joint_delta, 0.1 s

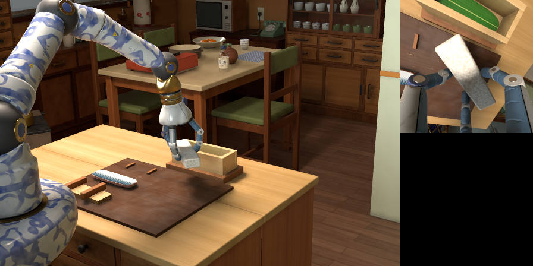R joints -22 52 -39 86 34 47 77, 620 -53 119, 11 -10 -99, -22 -97 8, 56, tips 0 -35 146, 33 20 146, -31 16 145. Torso joints 549. Base. Camera -630 -933 696, 79 52 -33, 54 -84 -3

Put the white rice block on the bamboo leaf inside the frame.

R532511529439483524428485t500503499i494495499m505500499 B500500500
